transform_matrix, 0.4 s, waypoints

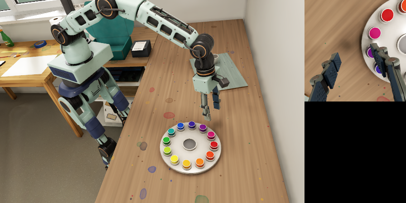R 729 25 112, 16 -2 -99, -14 -99 0, 64. Base. Camera 928 -554 745, -49 56 -67, 83 52 -17
matrix: 0.977 -0.144 0.155 0.729 -0.142 -0.990 -0.023 0.025 0.157 0.001 -0.988 0.112; gripper: 0.064
base: 0.000 0.000 0.000

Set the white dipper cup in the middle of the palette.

matrix: 0.983 -0.073 0.171 0.681 -0.072 -0.997 -0.011 0.167 0.172 -0.002 -0.985 0.115
